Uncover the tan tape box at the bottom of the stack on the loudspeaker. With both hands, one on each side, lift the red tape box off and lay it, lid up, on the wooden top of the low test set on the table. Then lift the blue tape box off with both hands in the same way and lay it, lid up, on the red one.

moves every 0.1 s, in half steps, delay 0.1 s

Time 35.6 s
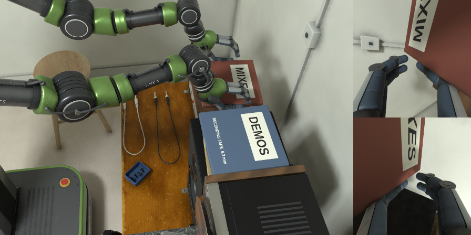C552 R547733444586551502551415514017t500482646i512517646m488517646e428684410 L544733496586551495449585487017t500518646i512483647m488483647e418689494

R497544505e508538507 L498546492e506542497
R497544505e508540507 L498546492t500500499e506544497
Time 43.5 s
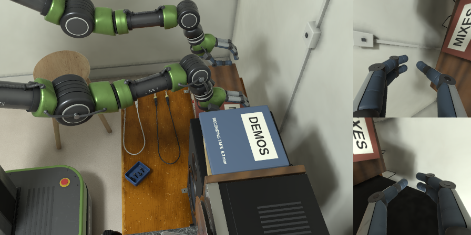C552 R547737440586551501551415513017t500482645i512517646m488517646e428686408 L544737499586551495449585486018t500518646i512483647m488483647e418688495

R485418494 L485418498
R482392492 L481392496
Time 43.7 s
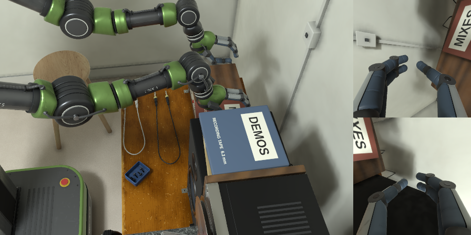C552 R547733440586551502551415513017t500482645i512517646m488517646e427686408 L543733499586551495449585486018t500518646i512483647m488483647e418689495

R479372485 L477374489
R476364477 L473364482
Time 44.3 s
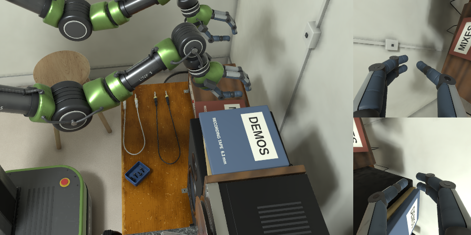C552 R541701432586551502551415514017t500482645i512517646m488517646e427689405 L537701493586551496449585486018t500518646i512483647m488483647e418689492

R472426389500498500500 L467424390
R473454371500496500500 L467452374500496500500
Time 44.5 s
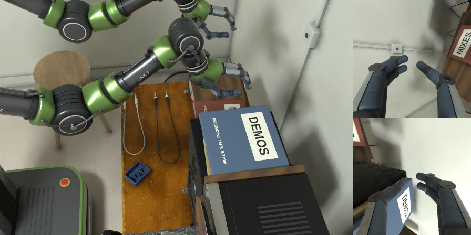C552 R539695426586551503551415514017t500482645i512517646m488517646e427689403 L535695487586551497449585486018t500518646i512483647m488483647e418689490

R476476361 L469476362500496500500
R478490358500496500500 L469490357
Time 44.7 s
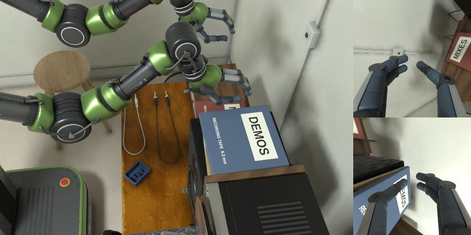C552 R537691413586552504551415514017t500482645i512517646m488517646e426692395 L533691474586551498449585485018t500518646i512483647m488483647e418690483

R478496358500496500500 L469498357500496500500
R478500358500496500500 L469500357500496500500
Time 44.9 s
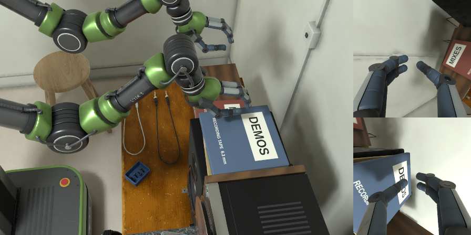C552 R536691401585552505551415515017t500482645i512517646m488517646e426695390 L530691462586551499449585484018t500518646i512483647m488483647e417690477

R478500358499496497500 L469500357500496500500
R479500361499496497500 L468500359500496500500
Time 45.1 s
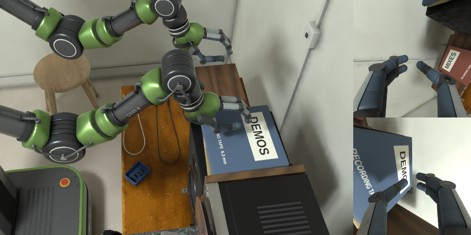C552 R535691392585552506550415515017t500482645i512517646m488517646e425696387 L529691454586551500449585484018t500518646i512483647m488483647e416690474

R480500368 L471500367500496500500
R481500381500496500500 L473500380
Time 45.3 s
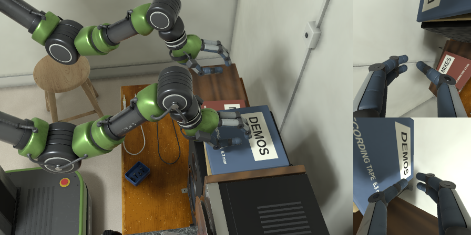C552 R533691378586551507549415516017t500482645i512517646m488517646e423698378 L526691439586551501450585483018t500518646i512483647m488483647e414689465

R485498403 L477500404500498500500
R488498428 L484498428
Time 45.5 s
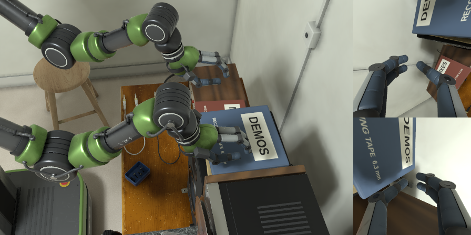C552 R532691369586551508549414516017t500482645i512517646m488517646e423699373 L524691430586551502450585483018t500518646i512483647m488483647e414688460

R489498455 L488498454
R493498473 L491498472
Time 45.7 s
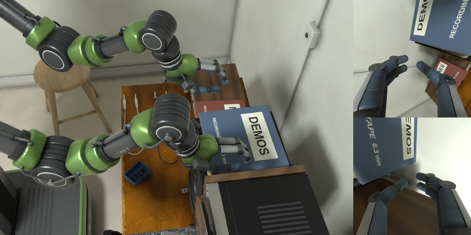C552 R531691365586551508549415517017t500482645i512517646m488517646e423699372 L524691426586551502450585483018t500518646i512483647m488483647e413688459

R494498487
hold
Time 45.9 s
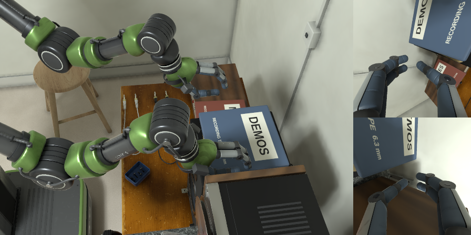C552 R531691363586551508549415517017t500482645i512517646m488517646e422699370 L523692424586551502450585483018t500518646i512483647m488483647e413687457

hold
hold
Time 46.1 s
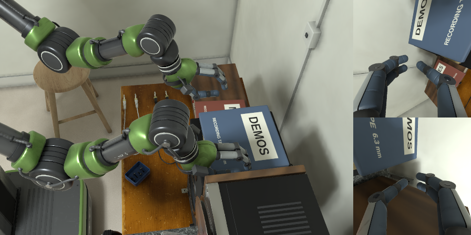C552 R531691363586551508549415517017t500482645i512517646m488517646e422699370 L523692423586551502450585483018t500518646i512483647m488483647e413687457

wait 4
R497496505 L497498505
hold
hold
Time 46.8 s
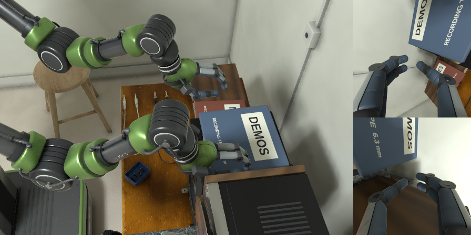C552 R531691363586551508549415517017t500482645i512517646m488517646e422699370 L523692423586551502450585483018t500518646i512483647m488483647e413687457

R498498503
hold
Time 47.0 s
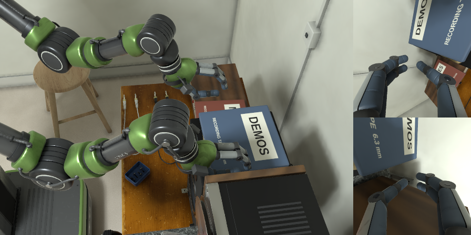C552 R531691363586551508549415517017t500482645i512517646m488517646e422699370 L523692424586551502450585483018t500518646i512483647m488483647e413687457

hold
R513512505 L512512503500498500500
R529526510 L529526505
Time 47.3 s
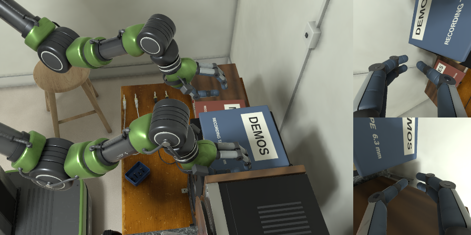C552 R531692363586551508549415517017t500482645i512517646m488517646e422699370 L523692424586551502450585483018t500518646i512483647m488483647e413687457

R548538514 L547540507
R557544517500498500500 L556546507
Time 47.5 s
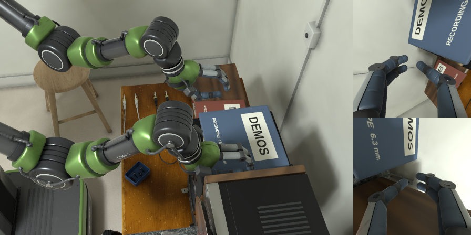C552 R534694364586551508549415517017t500482645i512517646m488517646e423698370 L526694424586551503450585483018t500518646i512483647m488483647e414686457

R559544518 L557546505
R553542519 L555540504
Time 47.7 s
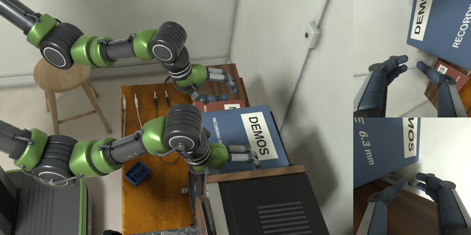C552 R539698365585551509549415517017t500482645i512517646m488517646e424697371 L531698424586552503450585483018t500518646i512483647m488483647e416684457

R547532518 L549532503
R540522519 L541520501
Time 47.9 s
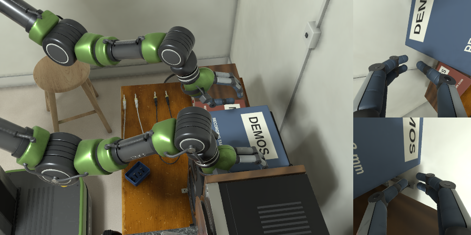C552 R544702366585551509549415517017t500482645i512517646m488517646e426695371 L536702424586552503450585483018t500518646i512483647m488483647e418681457

R526512520 L526512494
R511502520 L514504487
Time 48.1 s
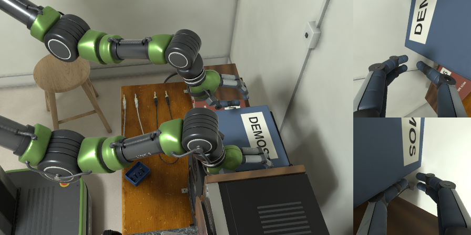C552 R547704368585551509549415517017t500482645i512517646m488517646e428693372 L539704424586551503450585483018t500518646i512483647m488483647e420677457

R500498521 L505500484
R496496519 L499498486
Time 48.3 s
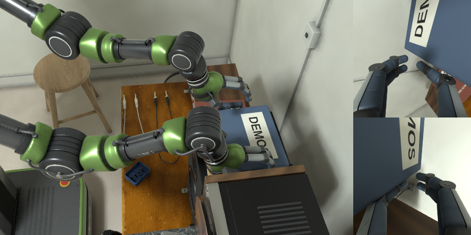C552 R548704369585551509549415517017t500482645i512517646m488517646e428692373 L541704423586552503450585483018t500518646i512483647m488483647e421674457

L498496492
R496494511 L496492495
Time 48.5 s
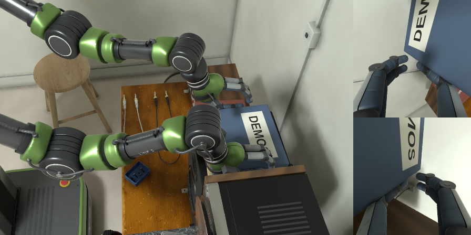C552 R548704370585551509549415517018t500482645i512517646m488517646e428692373 L541704422586552503450585483018t500518646i512483647m488483647e422672456

R496486511 L496486495
R497478510 L496476495
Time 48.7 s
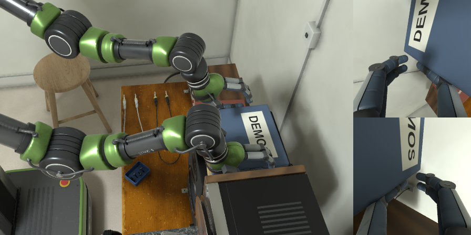C552 R548704370585551509549415518018t500481646i512517646m488517646e428692373 L541704422586552503449585483018t500518646i512483647m488483647e422672456

R497466510 L496464495t500500499
R495456509 L496454495
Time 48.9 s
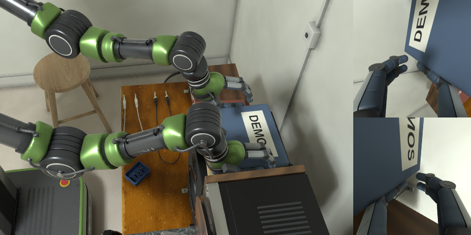C552 R548702370585551509549415518018t500481646i512517646m488517646e429692373 L541703422586552503449585483018t500518646i512483647m488483647e422672456

R495454509 L496452495
R495458509 L496458495
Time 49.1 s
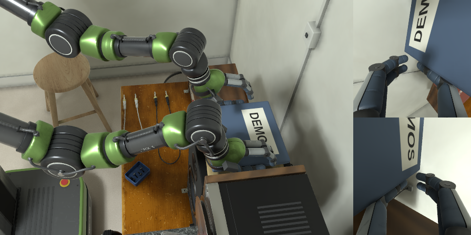C552 R548698370585551509549415518018t500481646i512517646m488517646e430691373 L541699422586552502449585484019t500519645i512483647m488483647e423670456

R497472510 L496470495
hold
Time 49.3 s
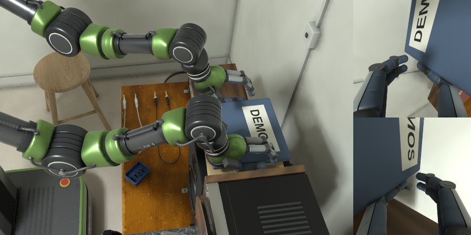C552 R548696370585551509549415518018t500481646i512517646m488517646e431690373 L541696422586552502449585484019t500519645i512483647m488483647e423670455

Rt500502499 Lt500499500
hold
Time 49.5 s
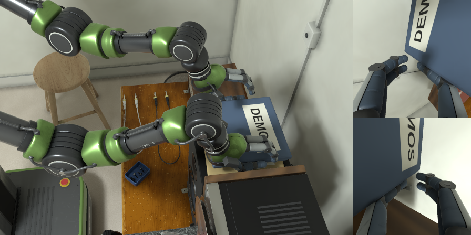C552 R548695370585551509549415518018t500481646i512517646m488517646e431689373 L541696422586552502449585484019t500519645i512483647m488483647e423669455

hold
R496492528t500502500 L494492515
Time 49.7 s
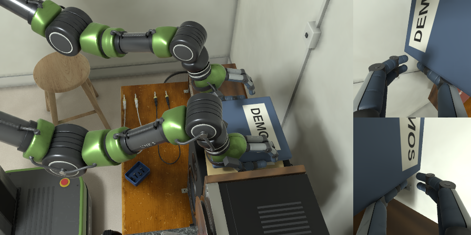C552 R548695370585551509549415518018t500482645i512517646m488517646e431689373 L542696422586552502449585484018t500519645i512483647m488483647e423669455

R496492551500502500500 L497492537t500499500
R495490585500504500500 L497492572498500499500
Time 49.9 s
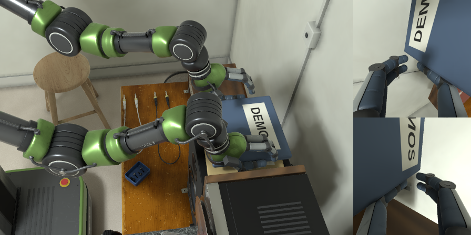C552 R548695372585551509549415518018t500482646i512517646m488517646e431689375 L541695424586552502449585484018t500519645i512483647m488483647e423671457

R495492613 L500490599497502498500
R494492633502506501500 L501492621
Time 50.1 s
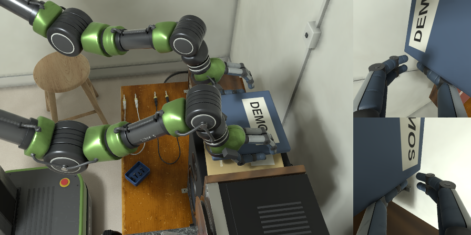C552 R548695380586551508549415518018t500482646i512517646m488517646e431689378 L542695432586551502449585484018t500518645i512483647m488483647e423674461

R495494645 L502492633498502499500t500499500
R494494649503506499500 L501496637498504499500
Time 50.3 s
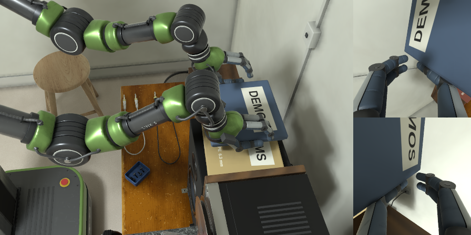C552 R548695387585551507550415517017t500482646i512517646m488517646e431689381 L542695440586551501450585484018t500518646i512483647m488483647e423676463

R493498651501506498500 L501498637t500498500
R493504651501506498500 L501504637498504499500
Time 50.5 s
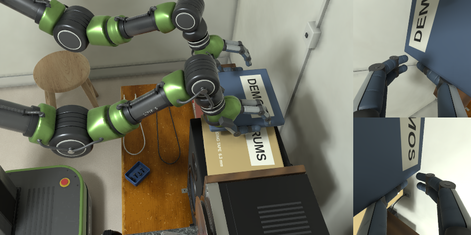C552 R548695401586551506550415516017t500482646i512517646m488517646e431688389 L543695454586551499449585485018t500518646i512483647m488483647e423680472

R493508651500506500500 L501508637
R493516651502506501500 L501518637500504500500
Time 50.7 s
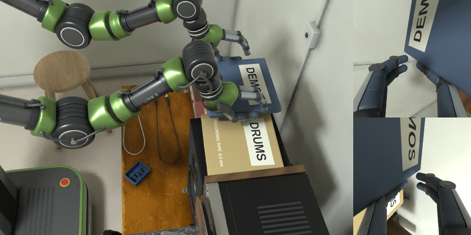C552 R547695410586551505550415516017t500482646i512517646m488517646e431688392 L543695462586551499449585485017t500517646i512483647m488483647e423681475

R493526648 L502526635
R494540642503504499500 L501542630498502499500t500500499
